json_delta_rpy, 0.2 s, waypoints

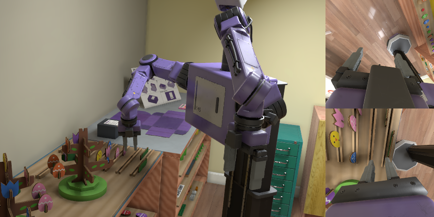R 293 -329 911, -16 -18 -97, -91 40 8, 32. L 333 483 1149, 0 0 -100, 0 -100 0, 94. Base. Camera 922 1194 1560, -44 -86 -27, -90 44 6

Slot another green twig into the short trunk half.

{"right": {"position": {"x": -36.6, "y": 5.2, "z": -36.3}, "rotation": {"roll": -3.6, "pitch": -1.9, "yaw": -14.6}}, "left": {"position": {"x": 1.0, "y": -0.3, "z": 0.3}}}
